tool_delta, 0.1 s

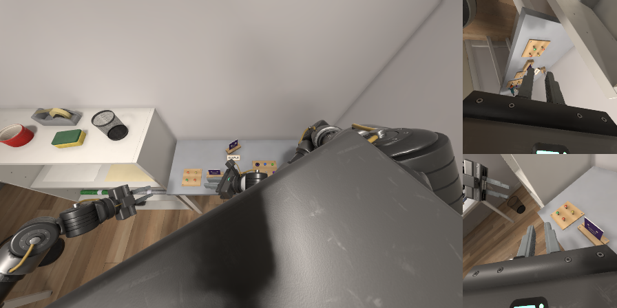R -91 603 212, -86 48 19, 35 27 90, 18. L -338 618 180, 46 67 58, -28 -51 81, 22. Base. Head -30 60. Camera 790, 0 87 50, 100 0 0

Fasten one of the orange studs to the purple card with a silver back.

R472541490488500495500 L485498545500497481500 B500500500
